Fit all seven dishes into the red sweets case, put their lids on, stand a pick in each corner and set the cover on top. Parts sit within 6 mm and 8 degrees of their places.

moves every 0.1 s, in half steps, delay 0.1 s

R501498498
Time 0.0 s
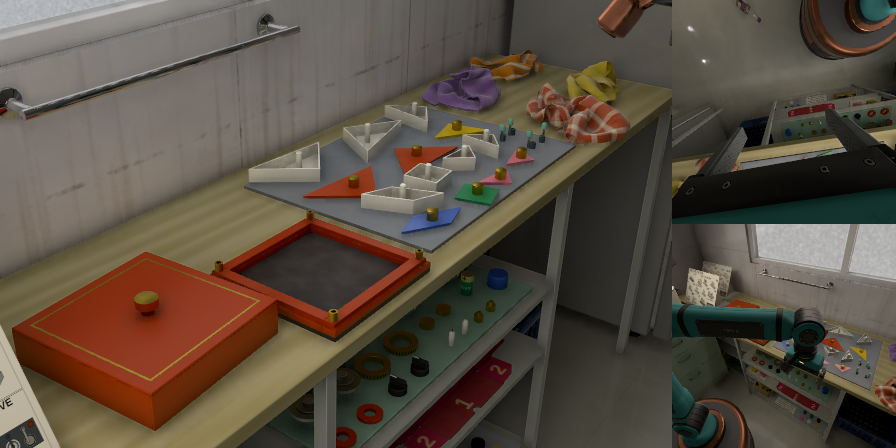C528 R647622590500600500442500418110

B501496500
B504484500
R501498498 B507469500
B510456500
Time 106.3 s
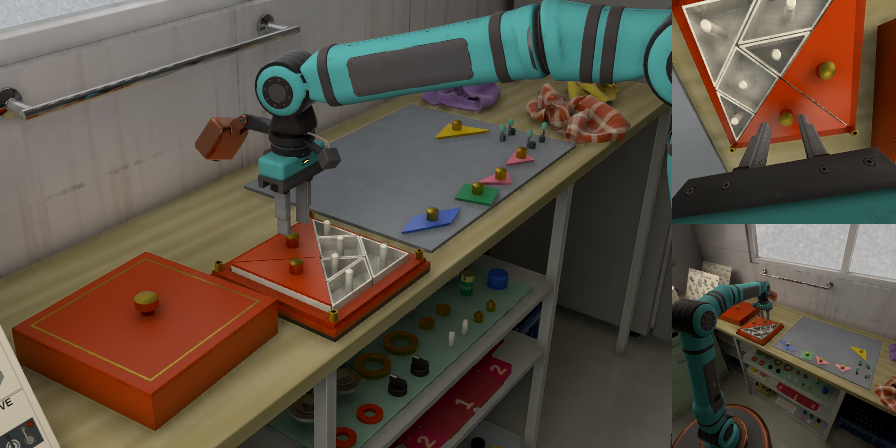C528 R485660554500600500444500417038

R561492600500490500500
R571496614500488500500
R575498623500488500500
R579498625500488500500
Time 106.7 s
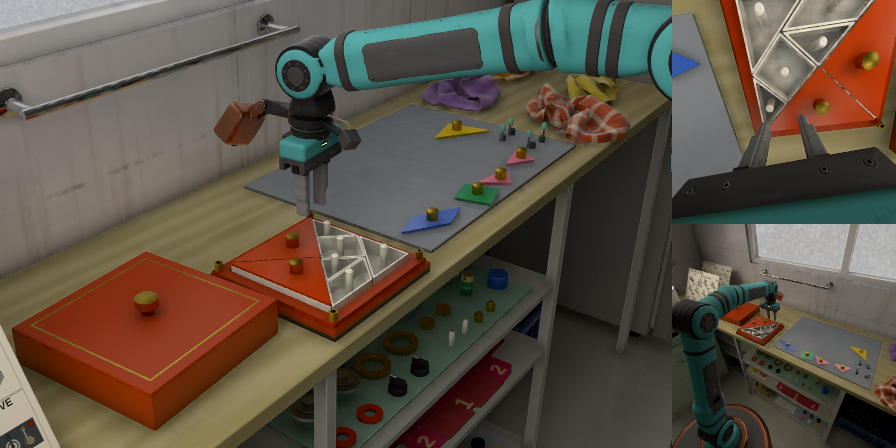C528 R494659569500600499449499414038

R578498627502488501500
R578498627502486501500
R578498627503486499500
R578498627501486498500
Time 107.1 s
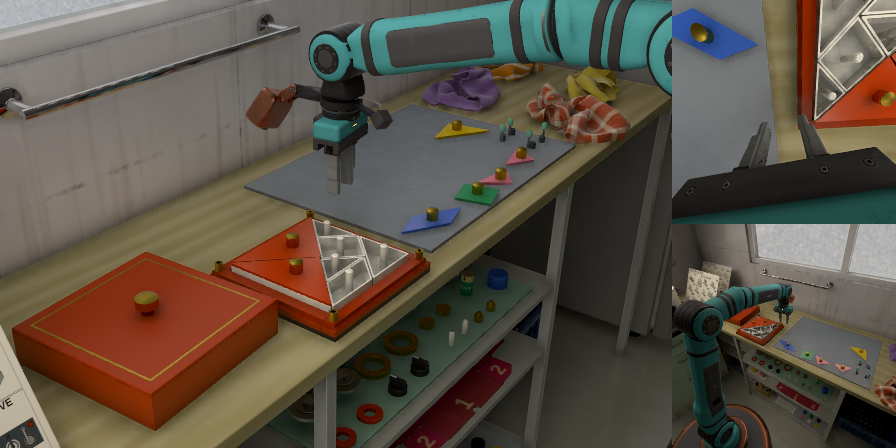C528 R506660590500600499455499411038

R578498627501488498500
R580496628500488500500
R581498626502488501500
R579498625503486499500
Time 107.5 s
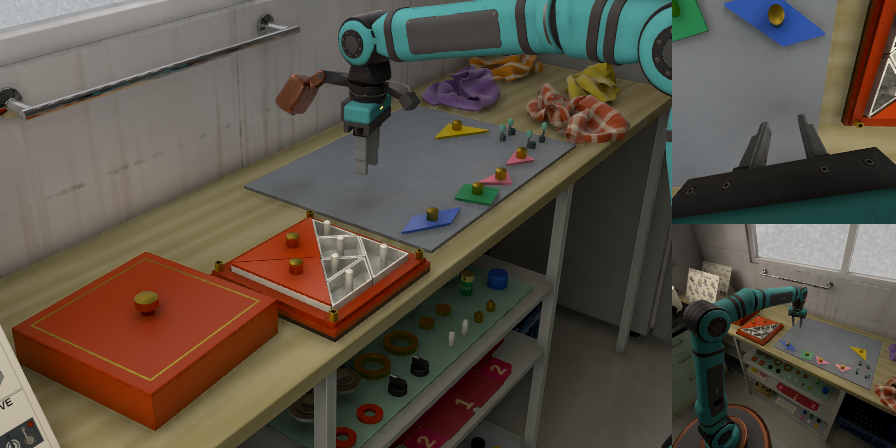C528 R518660610500600499462499408038

R579498625503486499500
R577498624501486498500
R576498626501488498500
R576498626501488498500
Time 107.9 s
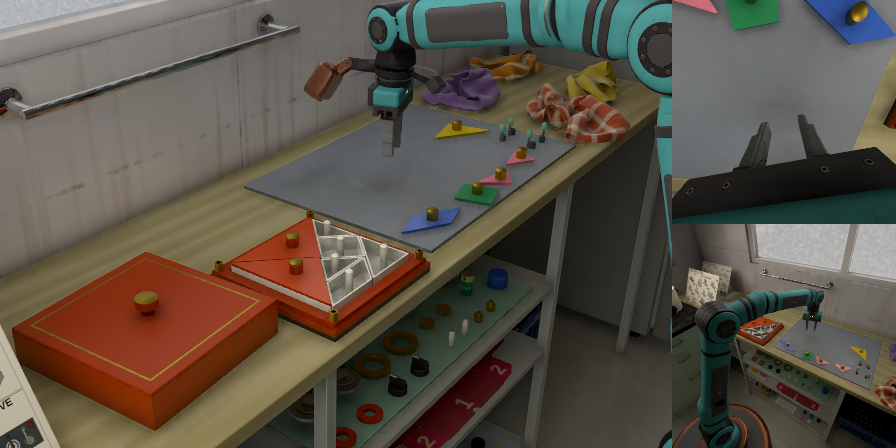C528 R530660631500600499469499405038

R579498625500488500500
R579496625502486501500
R579496625502486501500
R577496624503486499500
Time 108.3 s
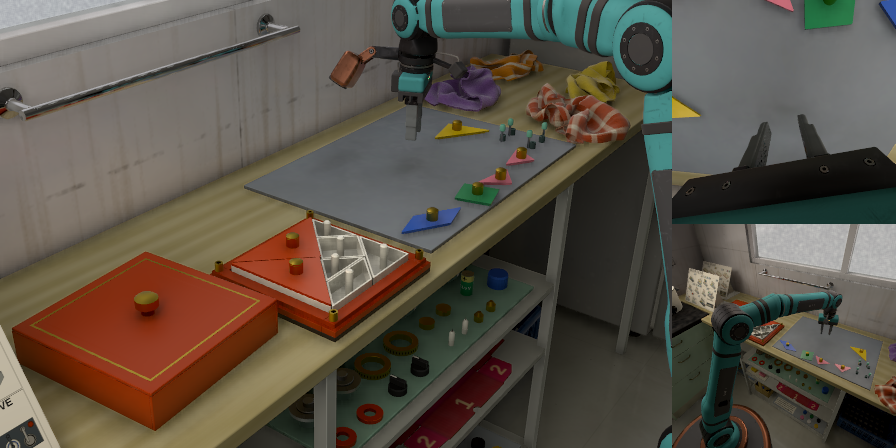C528 R543660652500600499476499403038

R577498624501488498500
R577500624501488498500
R577506624501488498500
R575512623501486498500
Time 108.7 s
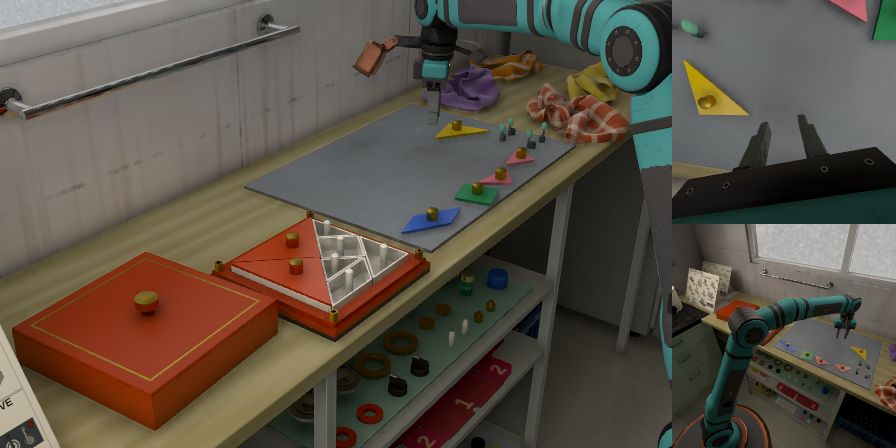C528 R554660672500600499483499401038

R571520614501488498500
R564526601500490500500
R549530575502492501500
R532528551
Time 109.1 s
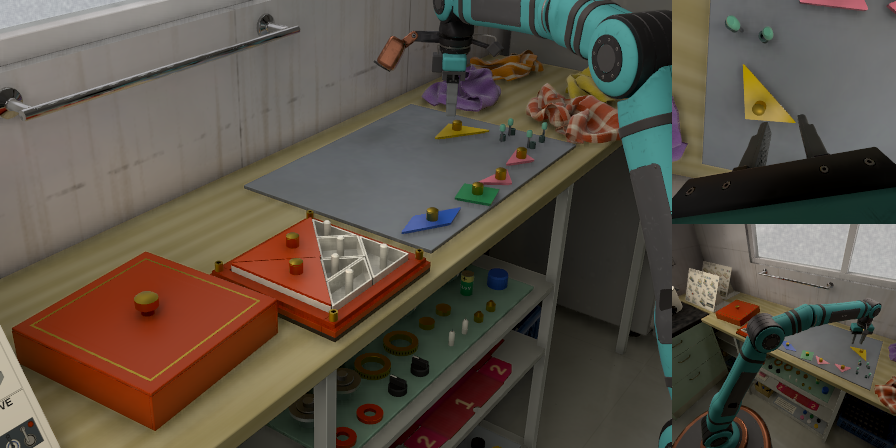C528 R565663691500600499489499401038

R518524525
R508514511
R504508502
R501504498
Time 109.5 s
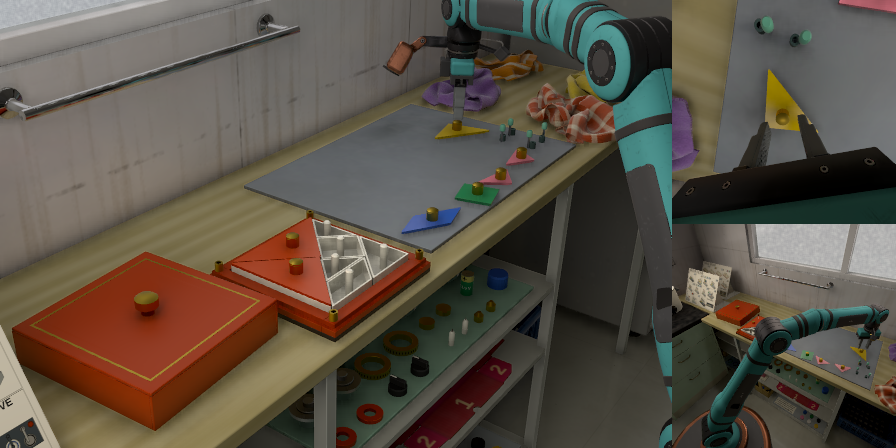C528 R568667696500600500491500400038

hold
hold
hold
R501500498
R501506498
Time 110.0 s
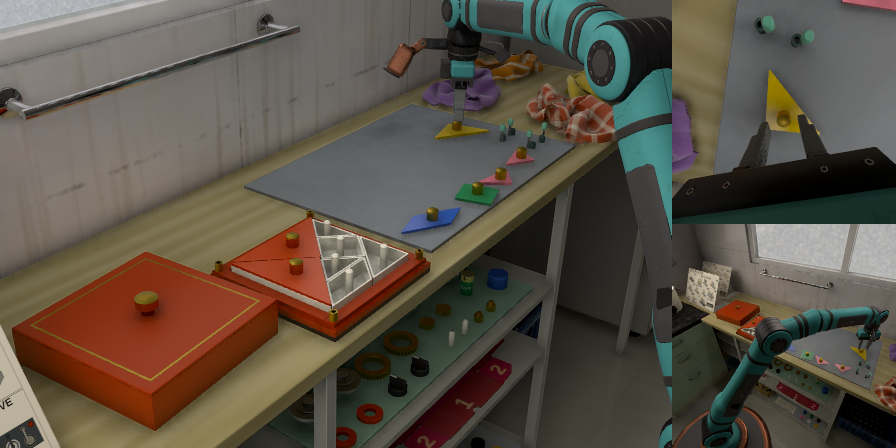C528 R568668696500600500491500400038

R501516498
R499524497
R499528497
R499524497
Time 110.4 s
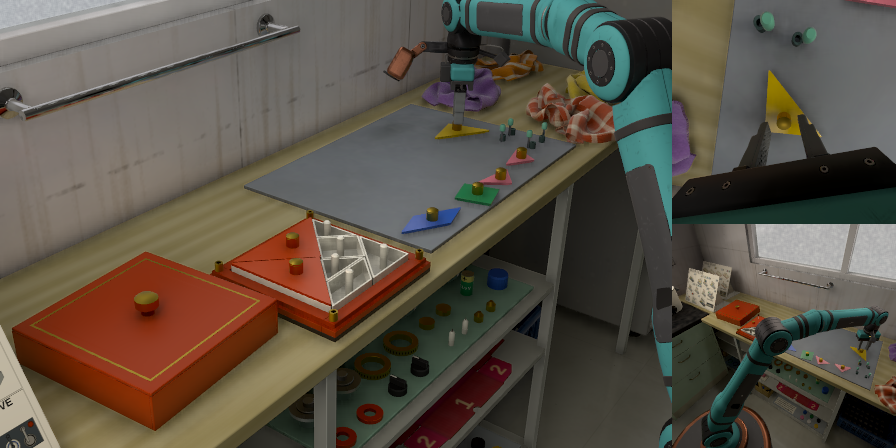C528 R568671696500600500491500400038

R501518498
R501510498
R501504498500500500462
hold
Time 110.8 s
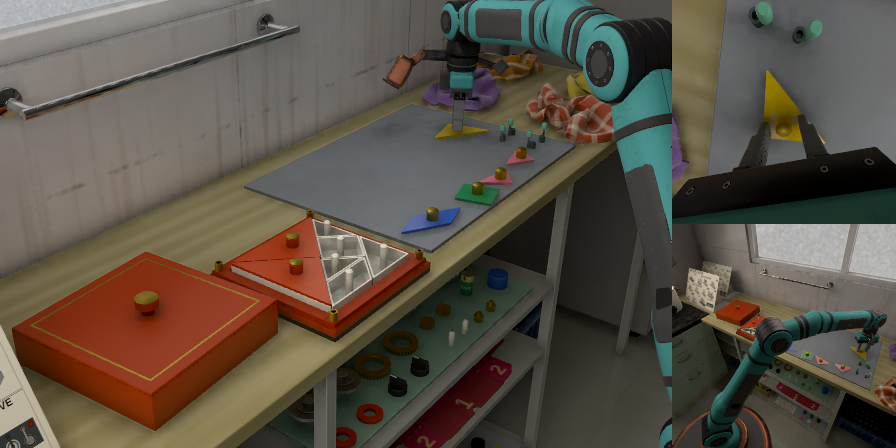C528 R568675696500600500491500400038

hold
hold
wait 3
R501488498
R499478497
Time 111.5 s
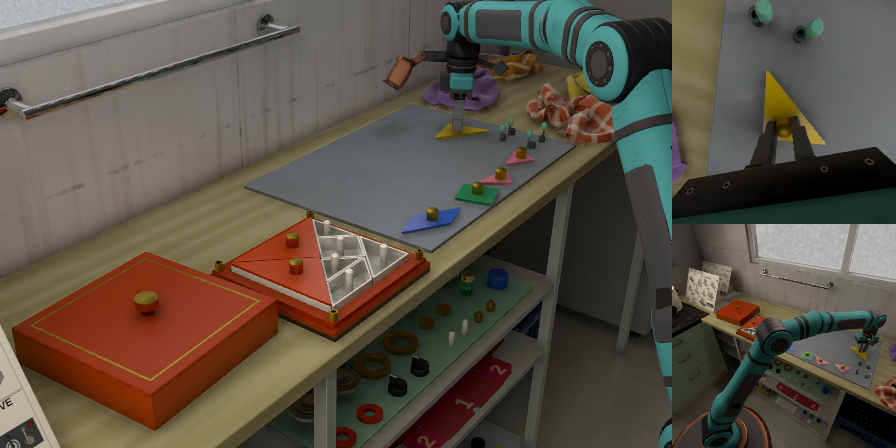C528 R568675696500600500491500400020

R498462495
R498446487500502500500
R492432469500510500500
R484426444500518500500
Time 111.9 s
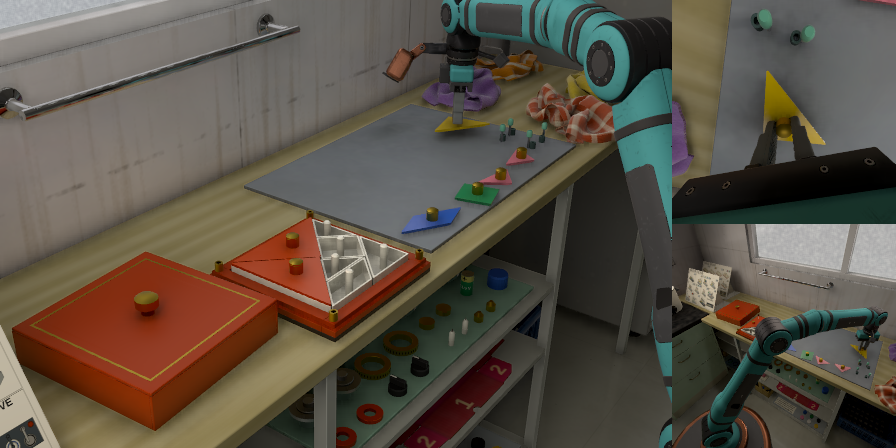C528 R568668695500600499490499401020

R471428413500528500500
R463436386500538500500
R456452369500544500500
R454468360500548500500
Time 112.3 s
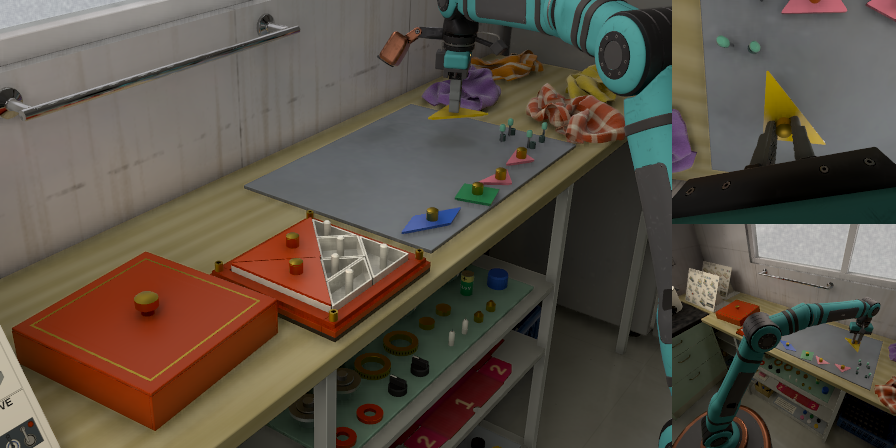C528 R563658679500600500471500404020

R454482356500548500500
R455490354500548500500
R453494353500548500500
R455496354500550500500
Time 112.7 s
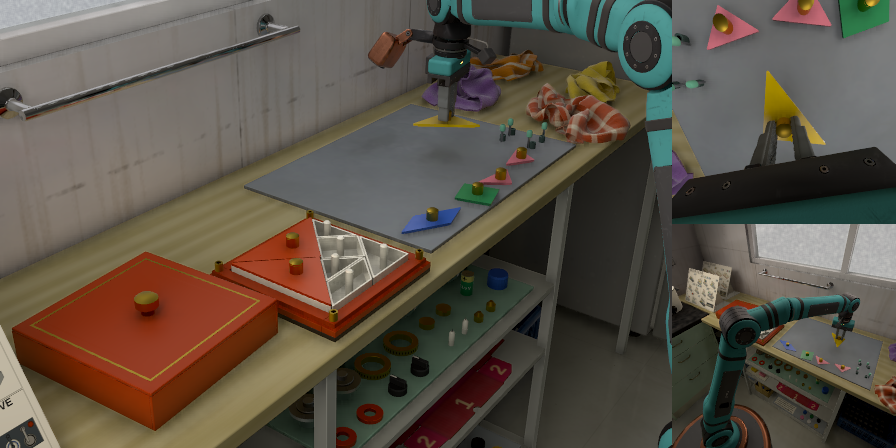C528 R555656656500600500447500415020

R452496355500550500500
R452496355499548502500
R452496355499548502500
R455496354499548502500
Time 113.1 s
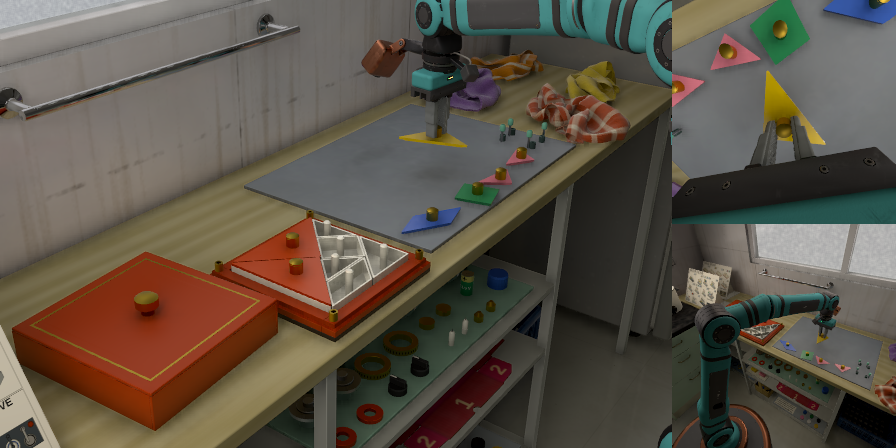C528 R548656633500600500426500433020

R455496354500550500500
R453496353500550500500
R452496355500550500500
R452498355500548500500
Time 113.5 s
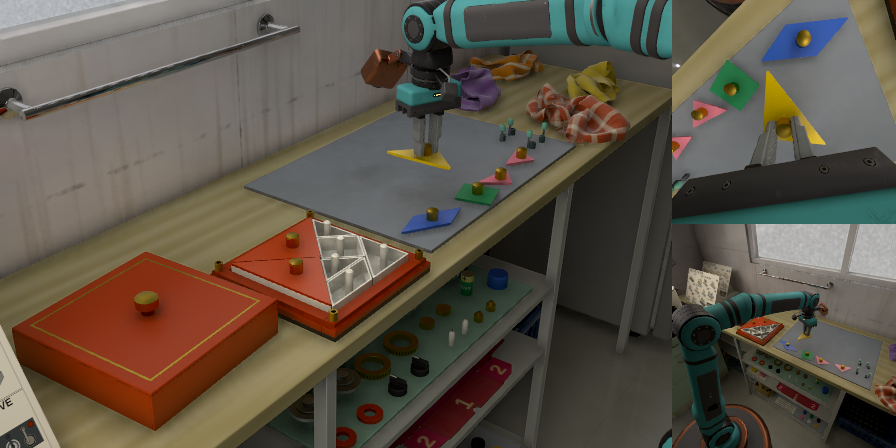C528 R541656610500600500410500456020

R454498356499548502500
R455498354499548502500
R455496354499550502500
R452496355500550500500
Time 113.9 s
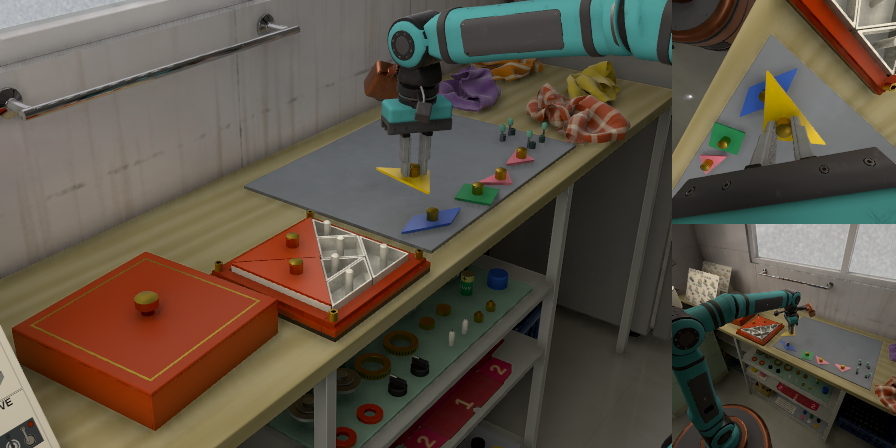C528 R533656587500600500402500482020

R452496355498550499500
R454498356497548501500
R455498359497548501500
R458500365499546502500
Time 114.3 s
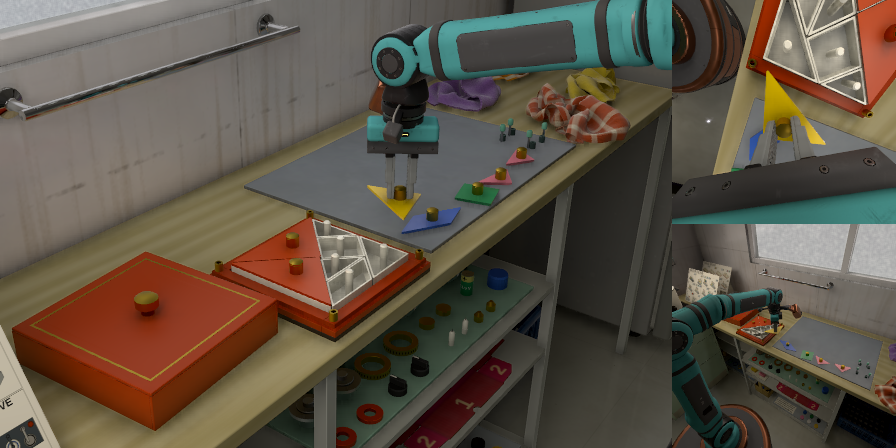C528 R526656564500600500400500510020

R463508386499540502500
R471514408499530502500
R482520441498520499500
R488522467
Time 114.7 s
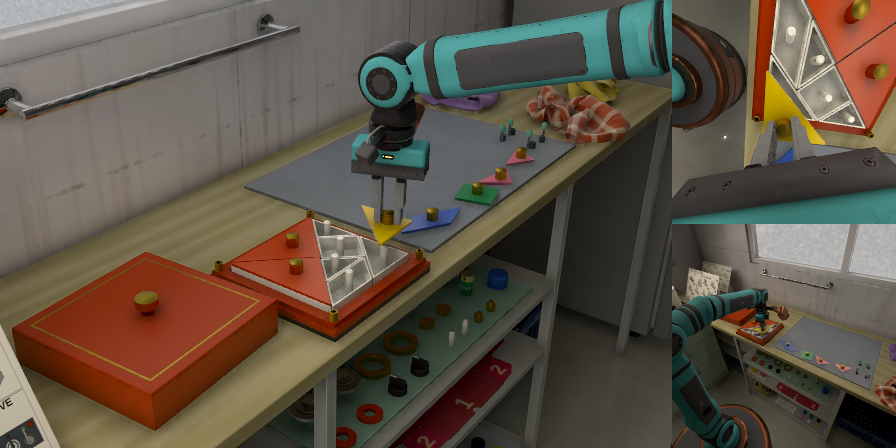C528 R521658548500600500404500528020

R496520486
R498516495
R501510498
hold
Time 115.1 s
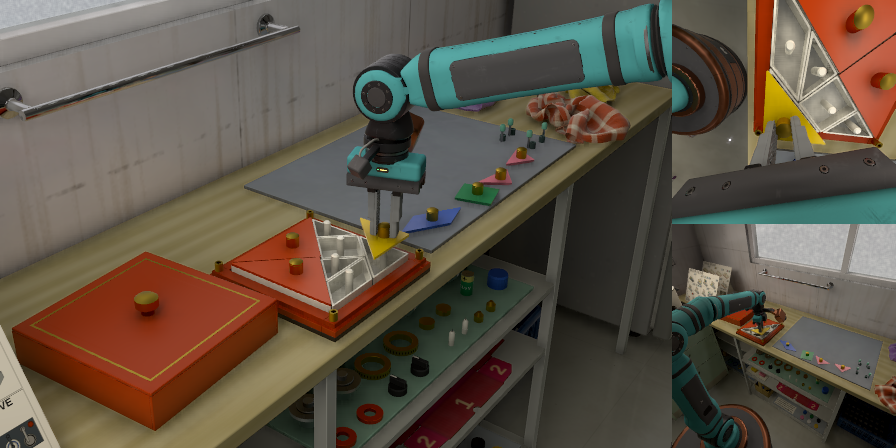C528 R520662546500600500405500530020

hold
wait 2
R503500499
R503506499
R503514499
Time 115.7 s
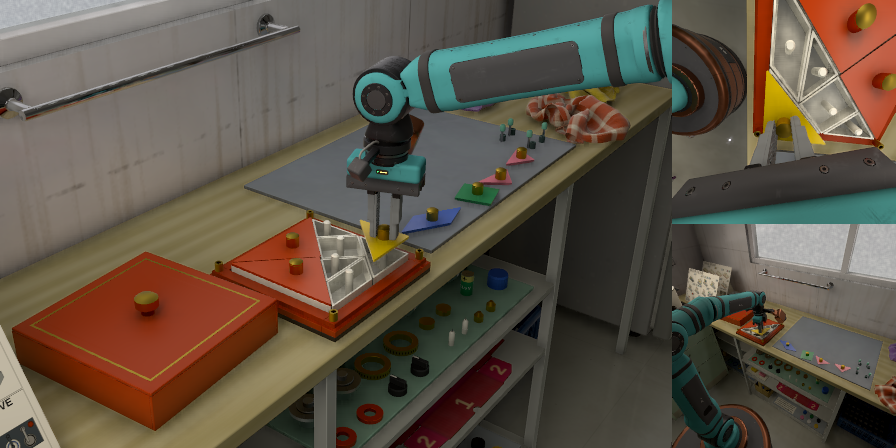C528 R520662546500600500405500530020

R501520498
R501524498
R500526500
R502522501
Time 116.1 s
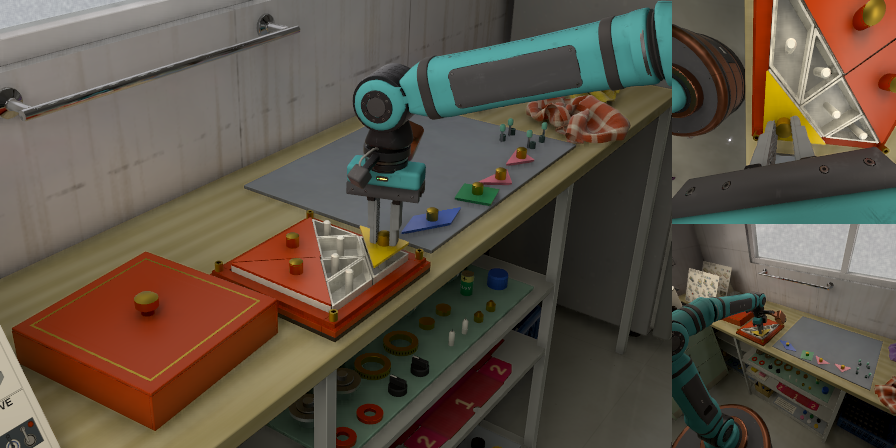C528 R520666546500600500405500530020

R503518499
R503510499
hold
hold
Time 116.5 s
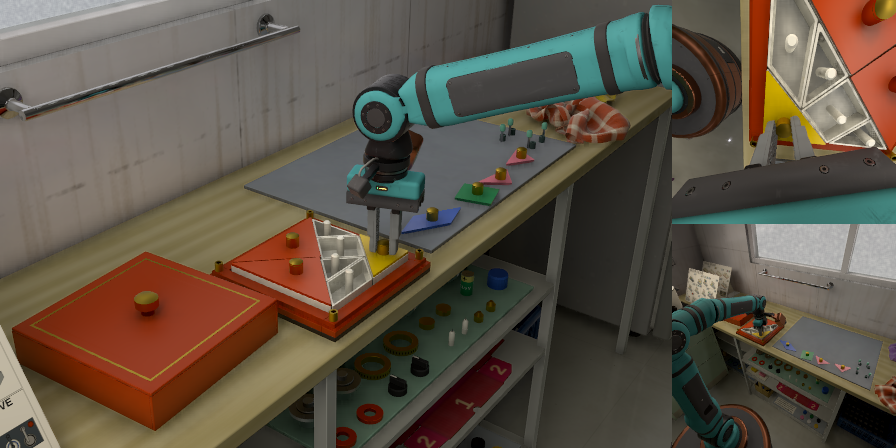C528 R520669546500600500405500530020

R501502498500500500518
hold
hold
hold
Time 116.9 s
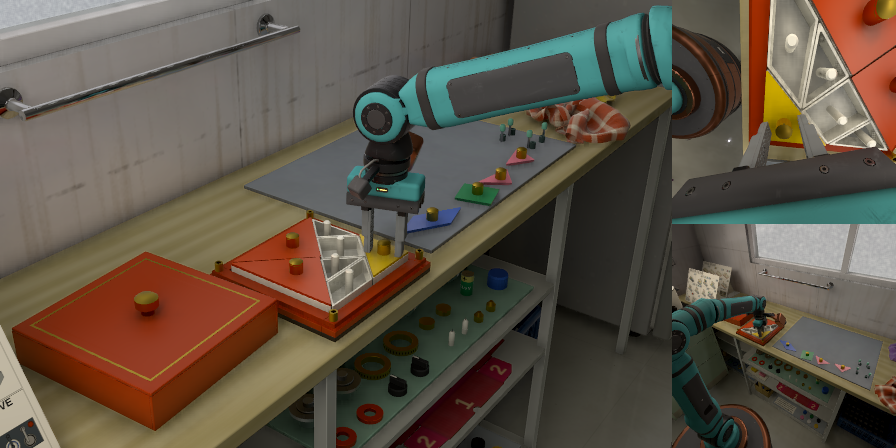C528 R520669546500600500405500530038

R502496501
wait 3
R503496499
R503490499
R503480499
R501468498
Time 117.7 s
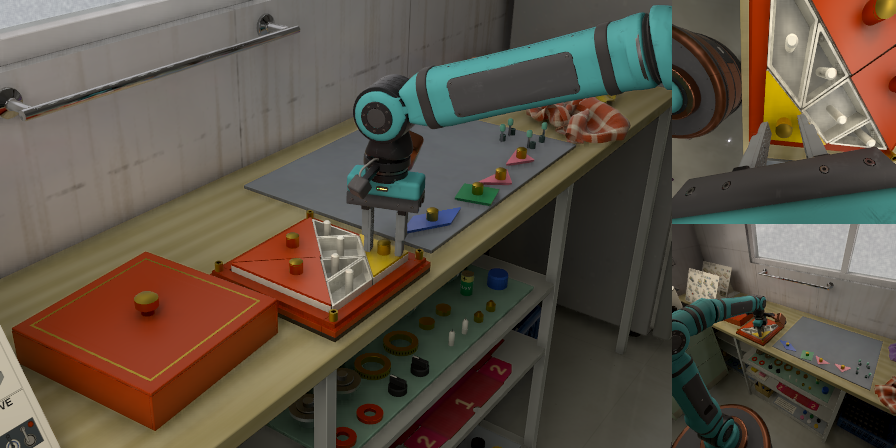C528 R520668546500600500405500530038

R502458501
R507456508
R516460522
R531470548
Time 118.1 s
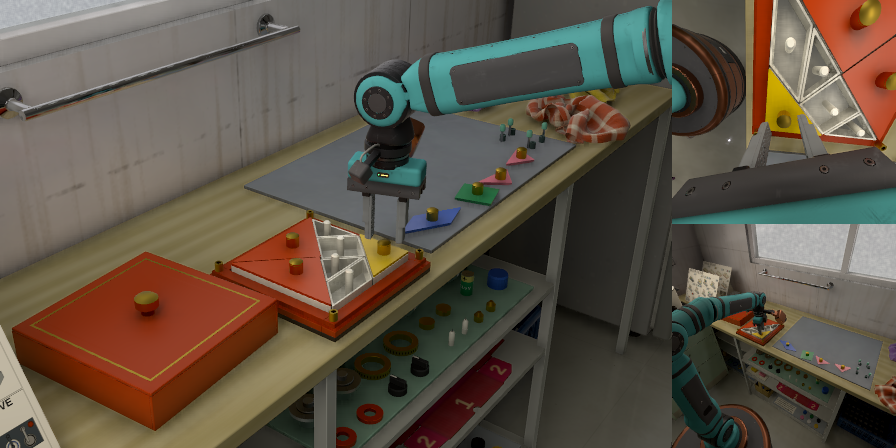C528 R521662547500600500405500530038

R545482573500498500500
R559492599
R568498615
R574504622500498500500
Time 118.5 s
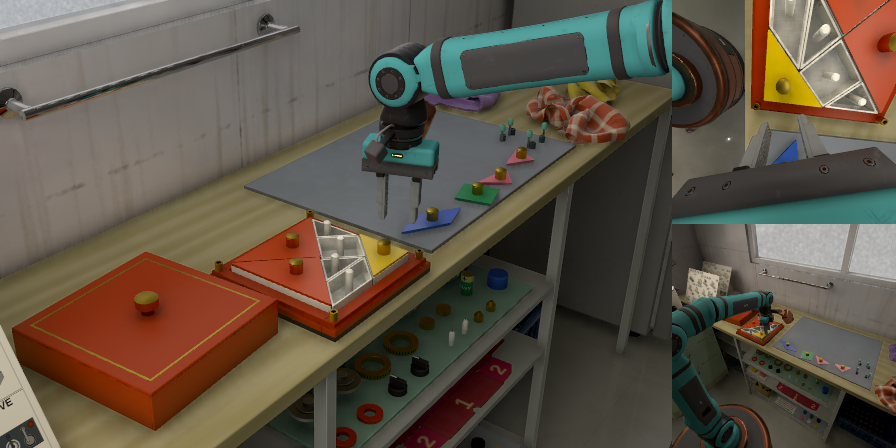C528 R528660561500600499404500529038

R575512623
R572520617503498499500
R564526606503498499500
R549530580
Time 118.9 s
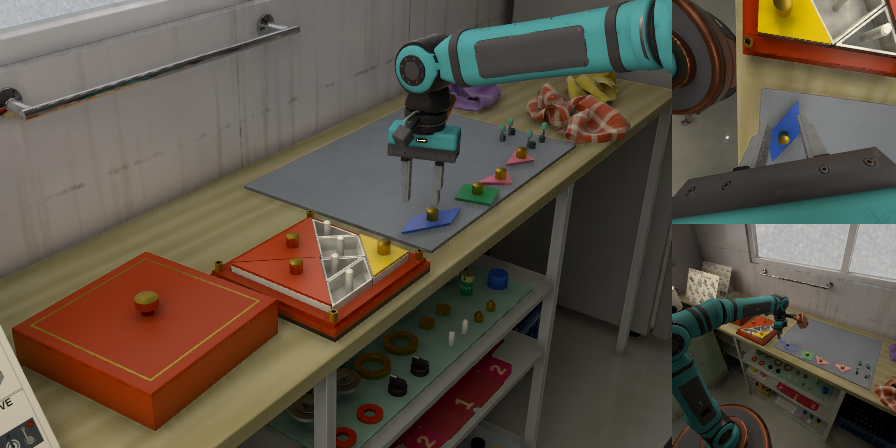C528 R539663580500600499404500528038

R533530553
R519526528
R510518512
R505510503
